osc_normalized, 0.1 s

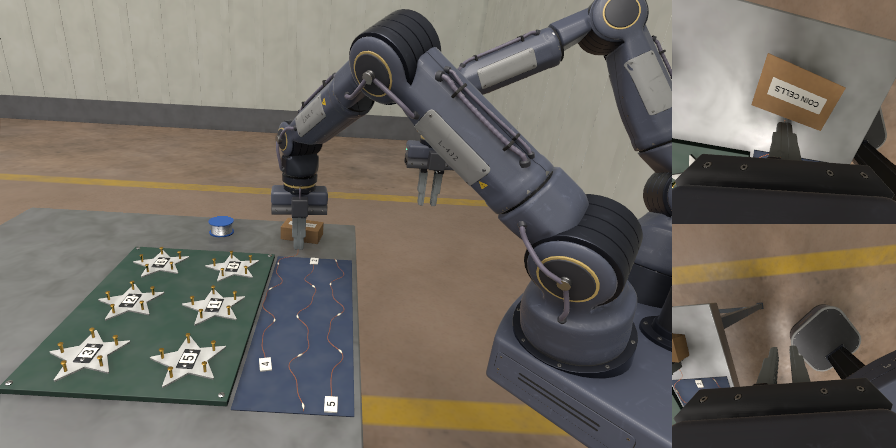R 437 52 953, 0 0 -100, -63 -78 0, 16. L 560 298 862, 0 0 -100, -53 -85 0, 0. Camera -129 753 1277, 71 -57 -41, -61 -79 5

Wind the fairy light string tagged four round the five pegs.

[0.001, -0.002, 0.002, 0.000, 0.000, 0.000, 0.71, -0.001, -0.001, 0.015, 0.000, 0.000, 0.000, 1.00]
